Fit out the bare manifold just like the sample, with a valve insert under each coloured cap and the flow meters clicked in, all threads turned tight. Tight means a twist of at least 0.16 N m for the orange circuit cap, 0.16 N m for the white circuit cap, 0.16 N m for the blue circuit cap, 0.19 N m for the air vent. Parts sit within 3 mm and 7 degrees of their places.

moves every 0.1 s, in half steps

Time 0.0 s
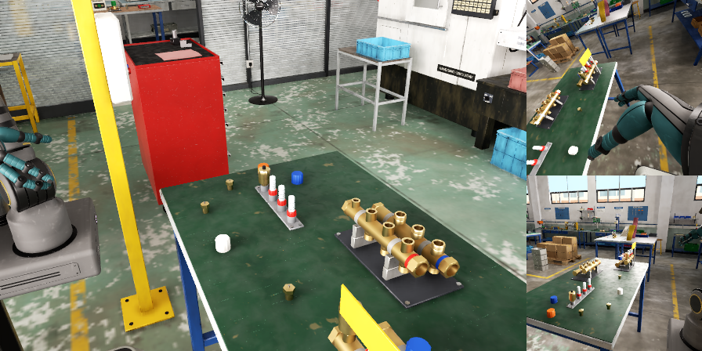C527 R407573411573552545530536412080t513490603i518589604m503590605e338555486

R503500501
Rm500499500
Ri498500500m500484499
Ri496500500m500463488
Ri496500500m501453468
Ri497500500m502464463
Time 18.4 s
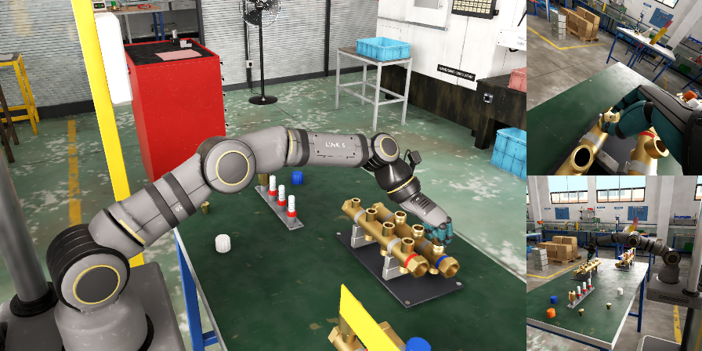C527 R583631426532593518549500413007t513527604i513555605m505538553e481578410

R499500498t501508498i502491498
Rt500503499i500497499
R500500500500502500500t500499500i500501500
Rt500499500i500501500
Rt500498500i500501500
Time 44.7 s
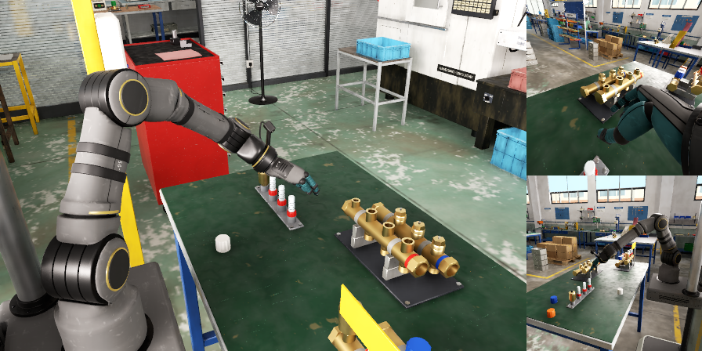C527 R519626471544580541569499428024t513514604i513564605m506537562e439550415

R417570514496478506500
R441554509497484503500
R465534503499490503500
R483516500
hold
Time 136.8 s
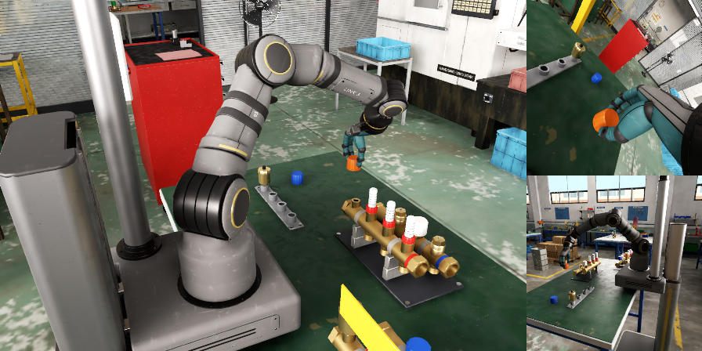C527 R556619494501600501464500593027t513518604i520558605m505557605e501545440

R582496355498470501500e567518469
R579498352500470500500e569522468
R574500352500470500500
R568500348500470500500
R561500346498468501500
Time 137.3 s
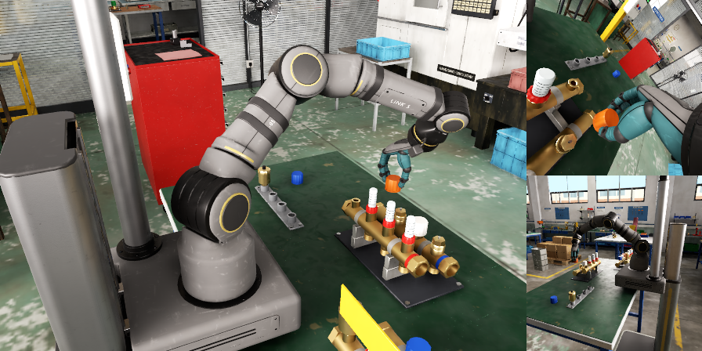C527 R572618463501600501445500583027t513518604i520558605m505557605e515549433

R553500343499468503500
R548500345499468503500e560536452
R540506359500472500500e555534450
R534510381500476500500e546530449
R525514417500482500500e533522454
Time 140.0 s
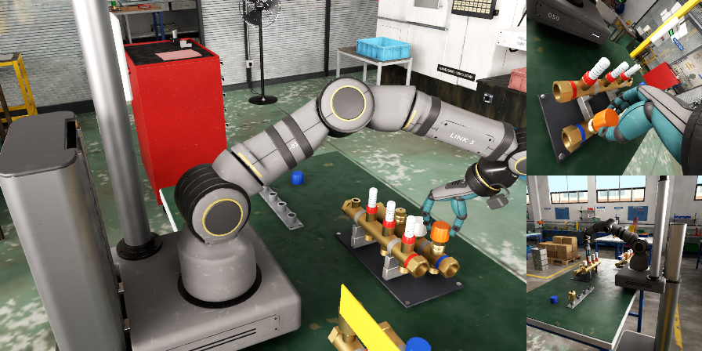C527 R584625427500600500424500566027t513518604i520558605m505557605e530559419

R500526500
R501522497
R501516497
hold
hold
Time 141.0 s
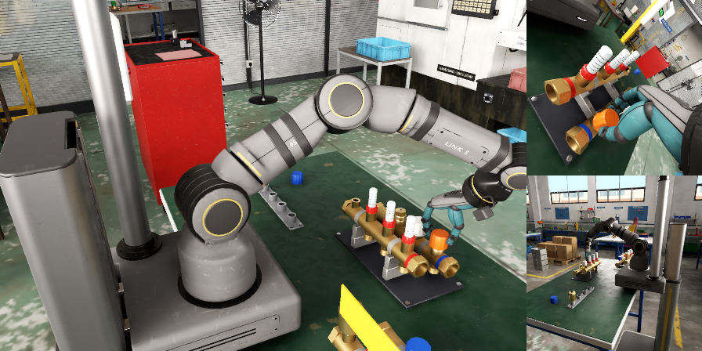C527 R584629427500600500444500583027t513518604i520557605m506557605e529556418

R501500497500634500500
R501500497500640500500
R500500496500642500500e417426514
R500500496500644500500
R499500496500644500500
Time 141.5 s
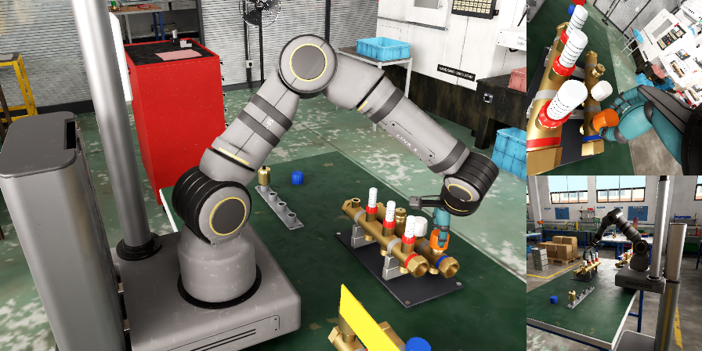C527 R584629426501600500539500592027t513518605i521557605m506557605e514540420

R498500494500642500500
R496502495500636500500e422464516
R496502495499628503500e434486539
R496504495498618501500t505525492e440514580
R497504497498610501500
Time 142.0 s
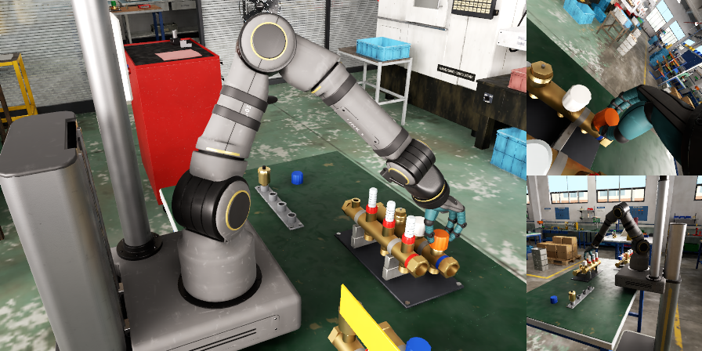C527 R584630426499600500598501520027t514519604i521559606m506558606e498534426

R497502497497604499500
R498500501497608497500t501523493i497483495m499487495
R499500503497614497500
R499500503496624500500
R498500501496632501500e515680569
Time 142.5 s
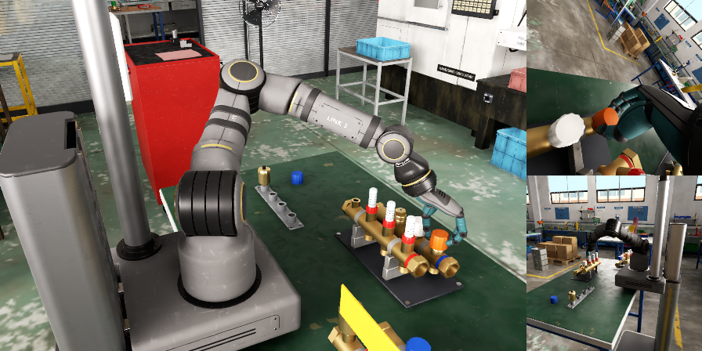C527 R584630426500600502583501444027t515519604i520559605m506557605e487563458

R498500501496640501500
R496502501496644501500
R496502501496646501500t501525492i498485496
R496502501497644503500e618540455
R498502501497634503500
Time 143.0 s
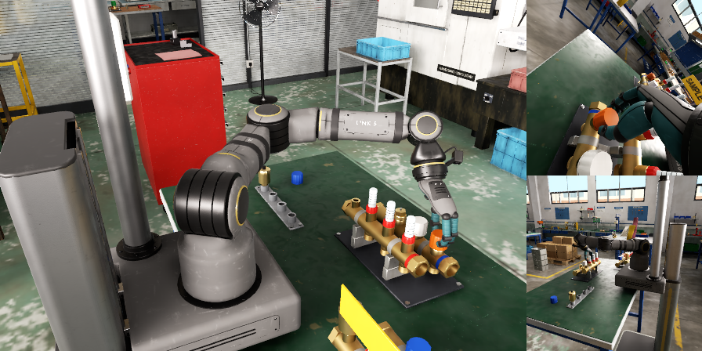C527 R583630426501600501497502400027t514518605i520559606m506557605e503583459

R498502501498616505500
R497500499498586505500e581488444
R497500499500550504500
hold
hold
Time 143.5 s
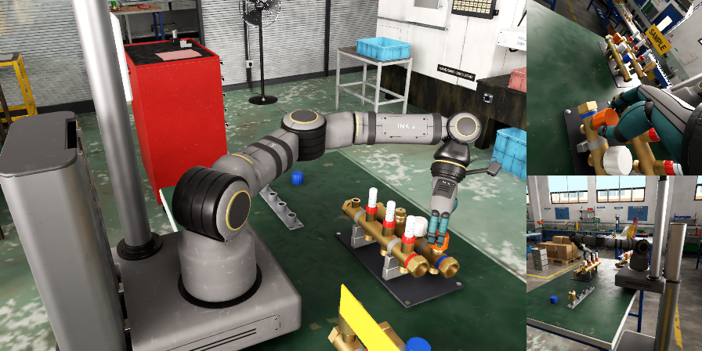C527 R583630426500600500443500418027t514518605i520558606m506557605e517582450

hold
hold
Rt500519495i499489497m500492497
Rt500507499i500496499m500497499e499490498
Rt500499500i500501500m500501500
R499500498500496500500t500499500i499502500
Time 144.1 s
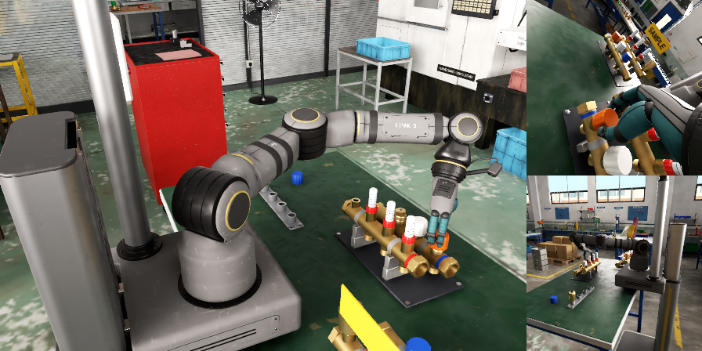C527 R583630426500600500442500418029t514516605i521558606m506557605e518581449

R499500498500472500500t500499500i499502500m500502500
R501500497500442500500t500499500i500502500m500503500
R501498497500404500500t499496500i500506500m500507500
R503498497500376500500t499494500i500507500m500508500
R501496497499358498500t499496500
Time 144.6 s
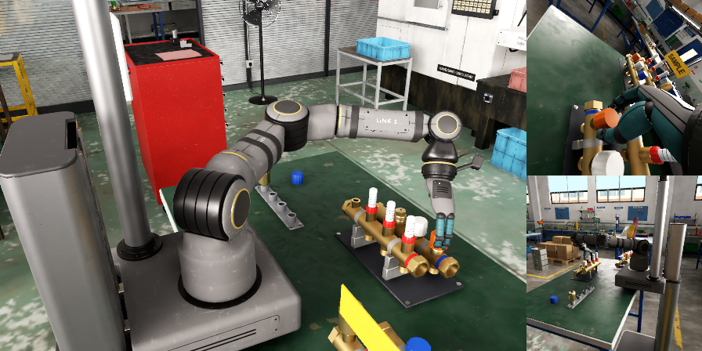C527 R583630426500600501484501401040t514512605i520565606m506564605e507578456

R501496497499352498500t499499500
R501498497497350499500
R501500497497352499500
R499502498497356499500
R499504496499364498500
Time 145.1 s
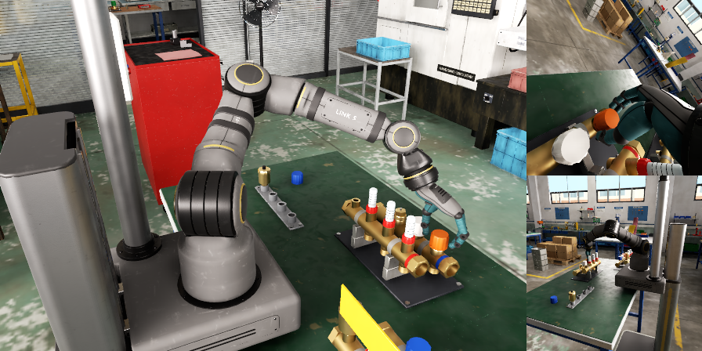C527 R584630426498600501578502437044t513511605i520567606m506567605e490557454

R499500498499384498500
R502496499500410496500
R503492501500430496500
R503492501501440497500
R503494501502444499500
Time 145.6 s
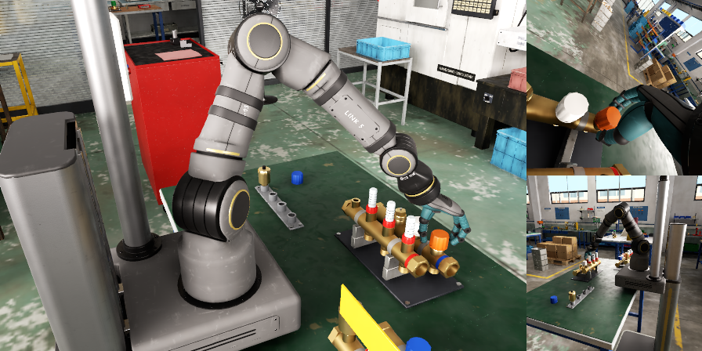C527 R583631426499600500600501499044t513511605i520567606m506567605e498533424

R503492501502444499500
R503492501501444497500
R503492501501442497500
R503494501502442499500
R503494501503442501500
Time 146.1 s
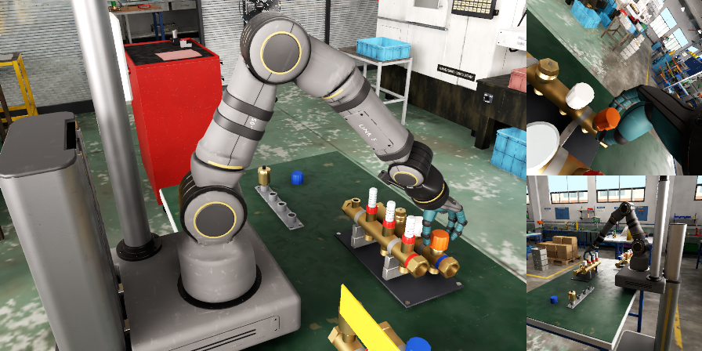C527 R583630426500600499592501538044t513511605i520567606m506567605e503530403

R503498501503432501500e527510459
R503498501503406501500
R501500502502380499500
R500500500502362499500
R499500498502354499500
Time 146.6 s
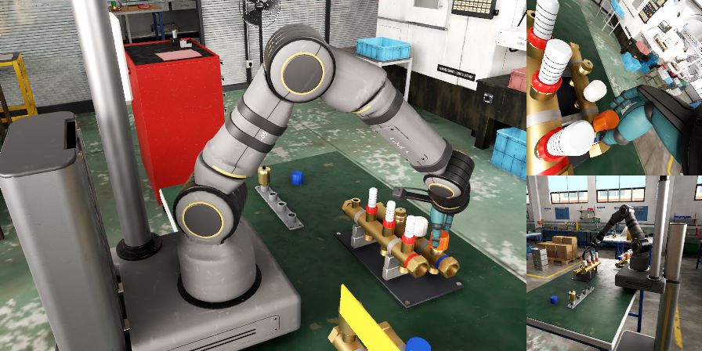C527 R584629427500600499547500588044t513511605i520567606m506567605e512535395

R499502498501352502500
R499502496499350503500
R499504496499350503500
R497502497498352501500
R497502497498352501500
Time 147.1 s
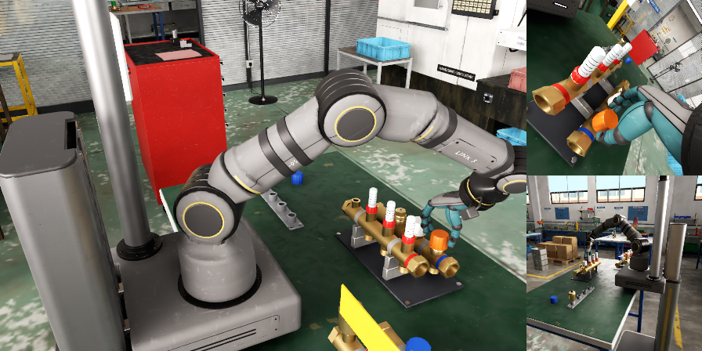C527 R584629427501600500445500583043t513511605i520567606m506567605e529552395

R497502497498358501500
R499502498496374501500
R499502498496400501500
R498500501496438501500
R498500501498470501500
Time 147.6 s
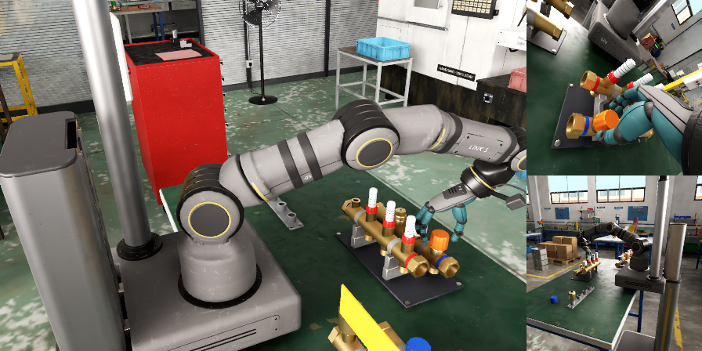C527 R583629426501600501401500516044t513511605i520567606m506567605e536565404

hold
hold
hold
Rt500502500i500499500m500499500
Rt500506500i500495500m500495500
hold
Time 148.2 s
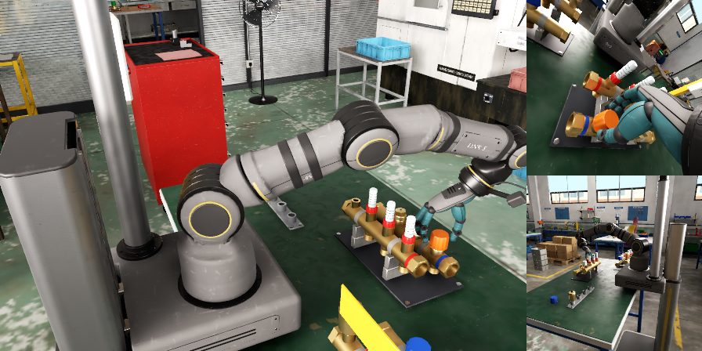C527 R583629426500600500401500511038t513514605i520565606m506564605e536565405

R500500500500502500500t500505500i500494500m500495500
Rt500500499i500494500m500495500
Ri500494500m500495500
Ri500494500m500495500
R499498498500506500500i500494500m500495500
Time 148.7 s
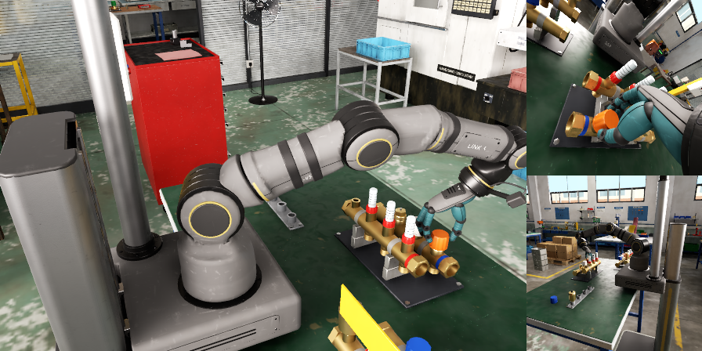C527 R583630426500600500401500512031t513513604i520557606m506558605e536565405

R502498499500530500500i500499499m500497500
R502500499500560500500t500510499i499495498m499497498
R502500499500594500500t501519497i499491497m499493497
R503500501500622500500t502525494i498487496m499489495e465434451
R503498501500638500500
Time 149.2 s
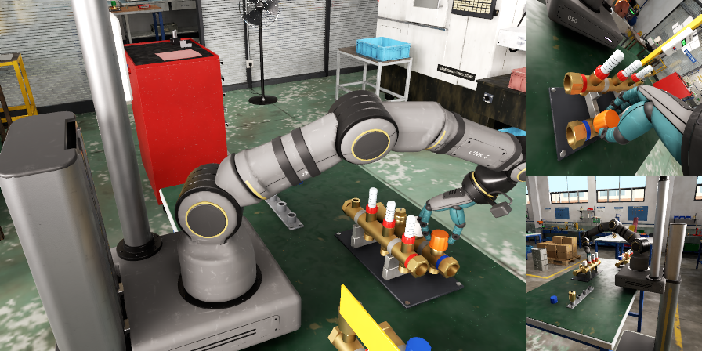C527 R583630426501600499422501562027t512516604i520556605m505557605e534559399

R503498501500646500500t503524493i498486496m499487495
R504498500502648499500t502521495i499487497m500488496
R504498499502648499500t502524494i498486496
R504498499502648499500t502524493
R503500497500648500500t503525493
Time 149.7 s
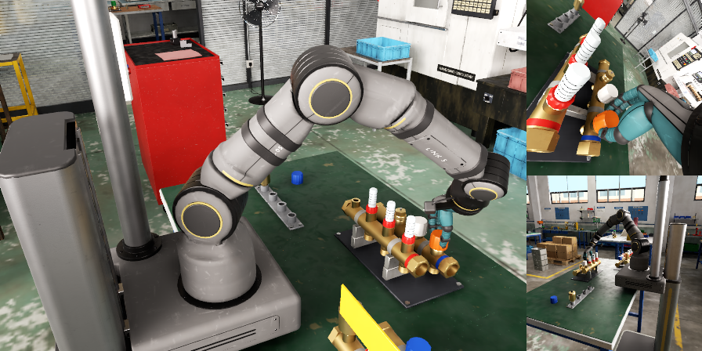C527 R584630427500600500516500599027t512516604i520555606m506556605e520541393

R502500495500648500500
R502500495500644500500
R501500493500620500500
R500500494500594500500
R500500494500574500500
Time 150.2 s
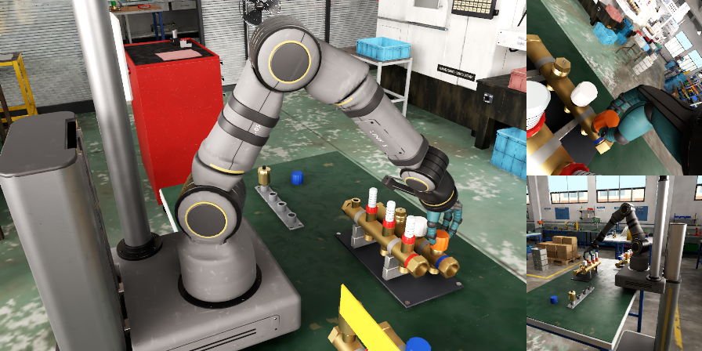C527 R584630426499600500587501549027t512517604i520556606m506557605e506531399

R498500494498566501500m499487494
R499502496498562501500
R499502496497560499500
R499502496497558499500e472510602
R499500496497558499500
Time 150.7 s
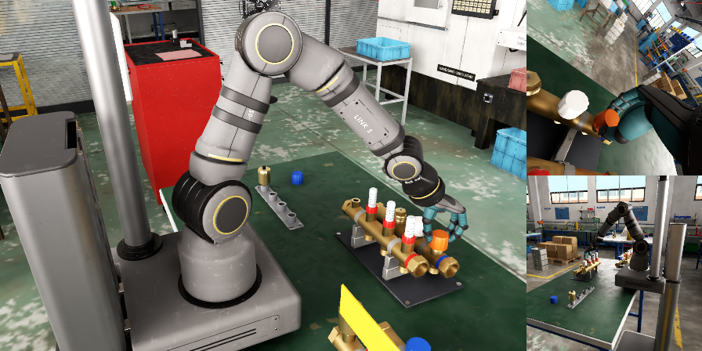C527 R584630426499600501600501507027t513518604i520557606m506558605e500531414

R499500496498556501500
R498502494496568501500e460552632
R498502494496594501500
R499498496496620500500
R497496499496636500500
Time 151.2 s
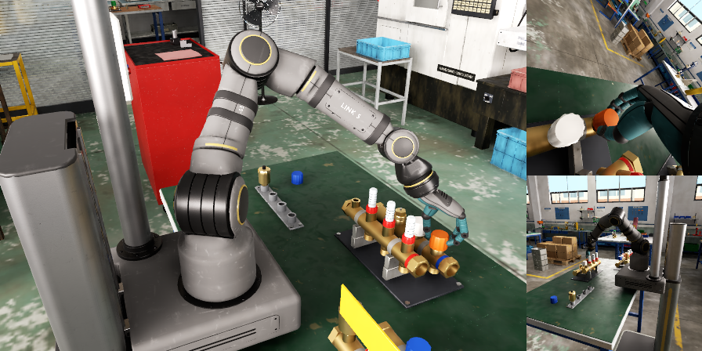C527 R584630426499600503584502446027t516517604i520557606m506557604e493543442

R497498499496644500500
R497498499494646500500t499523493i498485495m498488496
R496498500494648502500
R496500500496648501500
R496500500498640501500
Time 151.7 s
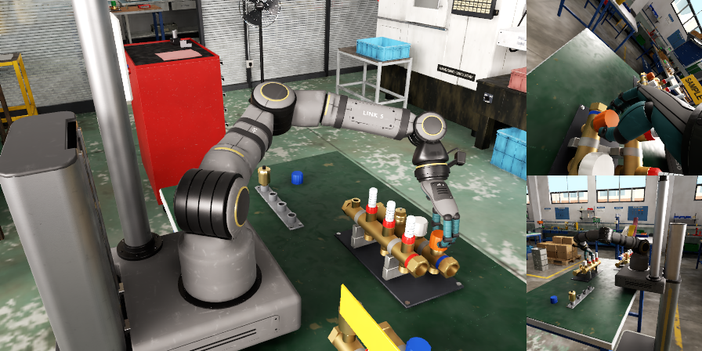C527 R584630426501600501495501400027t513517604i520556606m505557605e502570456

R496500500498622501500
R496498500499594503500
R496498500499558503500
Rt501519496i498489497m500490497
Rt501518496m500491497
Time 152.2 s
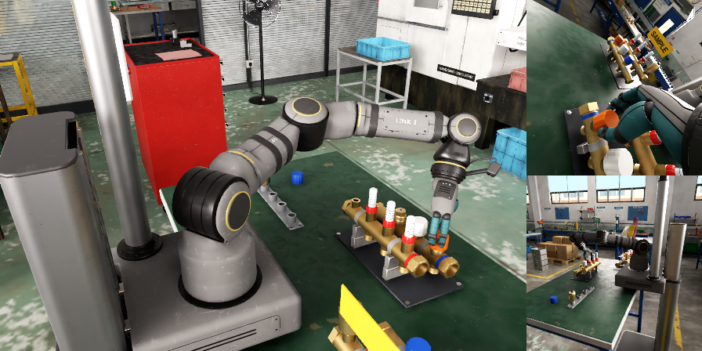C527 R583630426500600500445500416027t513516604i520556605m505556605e517576448

Rt501521495i498488497m500490497
Rt502524494i498487496m500489496
Rt501522494i498489496m500490496
Rt500509499i499495499m500496499
R498500501502500499500t500499500i500501500m499500500
Rt500499500i500501500m499501500
Rt500498500i500502500m500502500
R500500500500476500500t500498500i500502500m500502500
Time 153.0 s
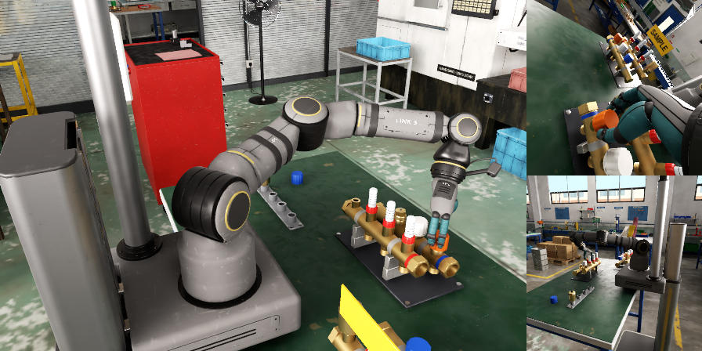C527 R583630426500600500445501416032t513513605i520558606m505558606e517576448

R500500500500448500500t500496500i500505500m500505500e457494532
R502498499500410500500t500494500i500510500m500509500
R502498499500380500500t500497500
R502498499500362500500t500501500
R501498497497354499500t500502500e390430522
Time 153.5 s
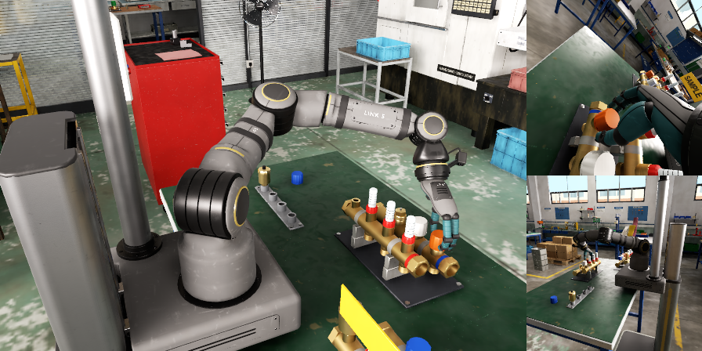C527 R584630426500600502514502401045t513510605i520568606m505567606e503570456

R501498497497352499500
R501498497497350499500
R499500496499350498500
R499504496499354498500i500499500
R499500498501376497500
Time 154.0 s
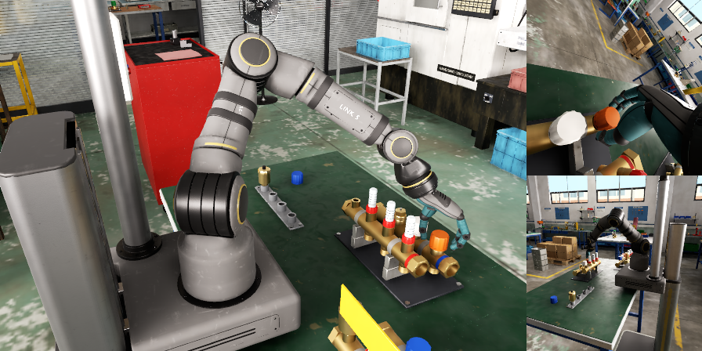C527 R583631425497600500593503463044t513511605i520568606m505568606e493545444

R503494501500406496500
R503490503500430496500e530442371
R503492503500442496500e527464390
R503494501501448497500
R502494499502450499500
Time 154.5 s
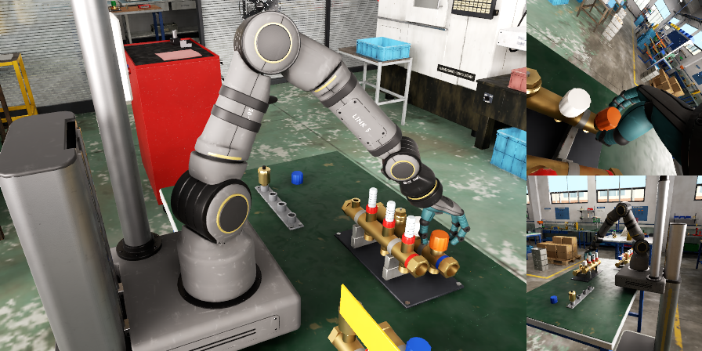C527 R584631426499600499599501511044t513511605i520567606m505568606e500531417

R502492499502448499500
R503492501502446499500
R504492500502446499500
R504494500502446499500
R503496501502446499500
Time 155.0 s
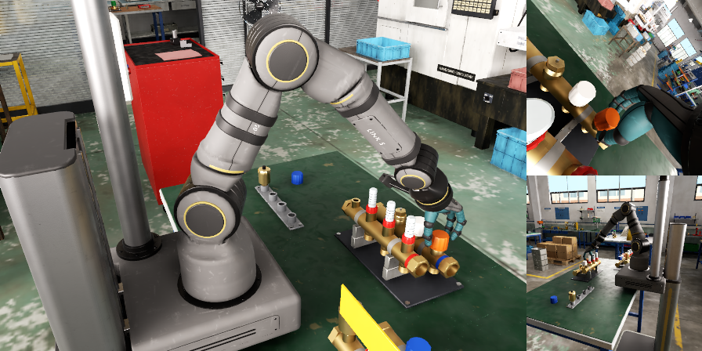C527 R584630426499600499588501547044t513511605i520567606m505568606e505531399

R503498501502430499500
R501498502503402501500
R503498501503374501500e559546448
R500498500503358501500
R499500498502354499500
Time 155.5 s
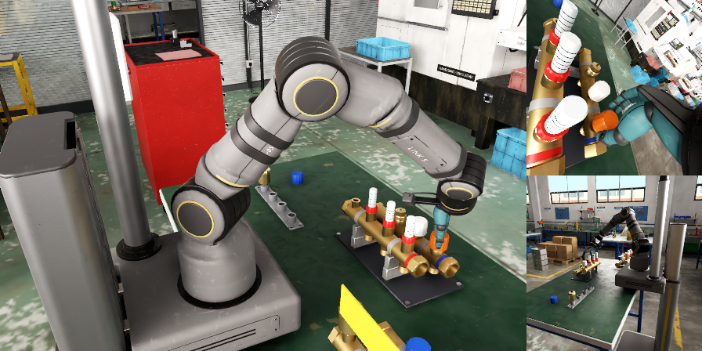C527 R584629427500600500530500596044t513511605i520567606m505568606e514538387

R499502496500352500500
R499504496498352501500
R497504497498352501500
R497504497498352501500
R497504497496352501500
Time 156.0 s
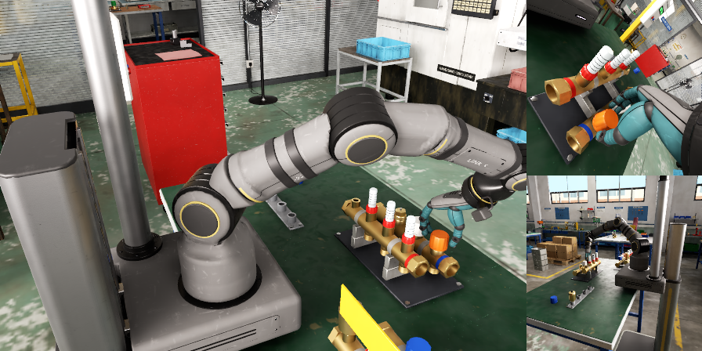C527 R584629426502600501431500572044t513511605i520567606m505567606e531555389

R497504499496362501500m501501500
R497502499496380501500
R497500499496412501500
R498500501496450501500
R500500500496478501500
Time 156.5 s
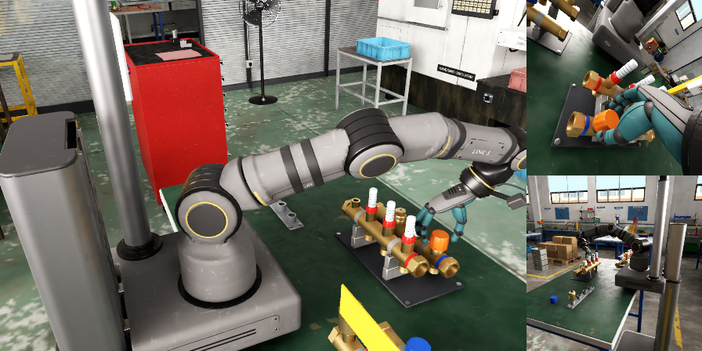C527 R583630426500600501401500513044t513511605i520567606m506567606e537567400

R500500500
hold
hold
Rt500503500i500496500m500497500
Rt500505500i500494500m500494500
Rt500505500i500494500
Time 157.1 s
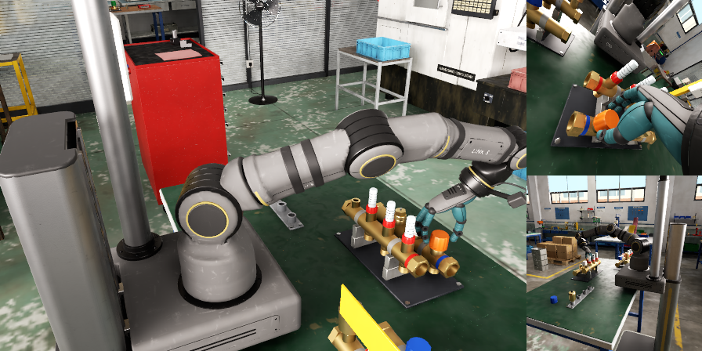C527 R583630426500600500401500511039t513513605i520564606m506565606e538568401

Rt500505500i500493500m500494500
R500500500500502500500t500505500i500493500m500494500
Rt500499500i500493500m500494500
Rt500501499i500497499m500499499
R500500500500506500500t500511498i499494498m500496498
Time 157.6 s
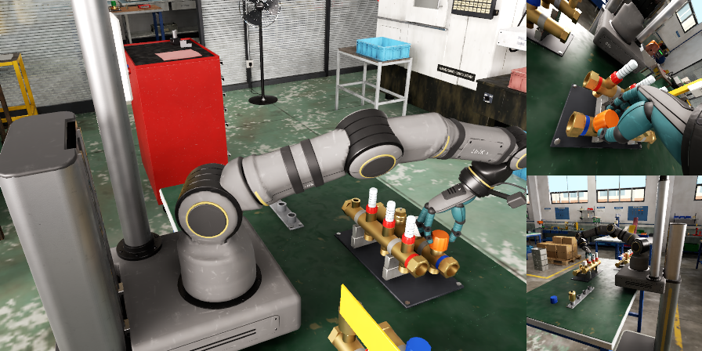C527 R583630426500600500401500512030t513514605i521557606m506558606e538567401

R502500499500528500500t501521495i498491497m499492497
R502498499500558500500t502526493i498487496m499488496
R500498500502594499500
R501498502502622499500t503525493i498486496
R501498502502638499500
